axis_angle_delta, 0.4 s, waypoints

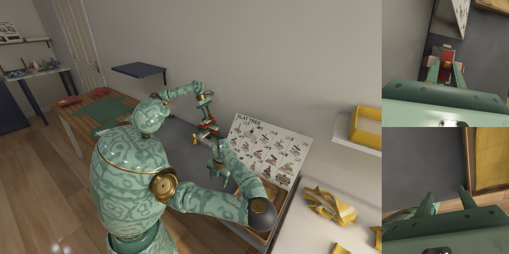R 393 -247 102, 0 0 -100, 21 -98 0, 59. L 660 127 206, 10 -49 -87, -98 -22 0, 28. Base. Camera -44 -625 789, 50 67 -55, 80 -60 -1

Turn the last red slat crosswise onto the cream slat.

right position: 0.0 0.0 0.0
left position: 0.0 0.0 0.0; gripper: 4.1
